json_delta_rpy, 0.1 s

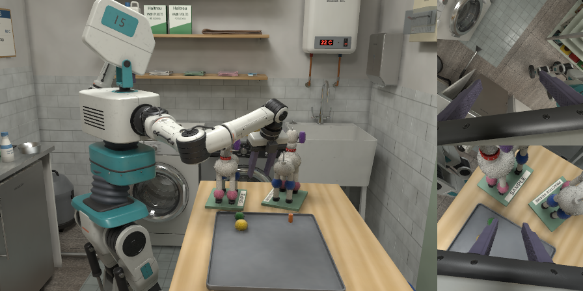R 294 -503 185, 16 37 -91, 92 -39 0, 53. L 350 476 437, 0 0 -100, 0 -100 0, 128. Base. Camera -689 -1346 621, 66 71 -25, 73 -68 1

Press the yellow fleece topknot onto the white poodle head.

{"right": {"position": {"x": -21.3, "y": -3.6, "z": -17.5}, "rotation": {"roll": -0.8, "pitch": 0.0, "yaw": 4.1}}}
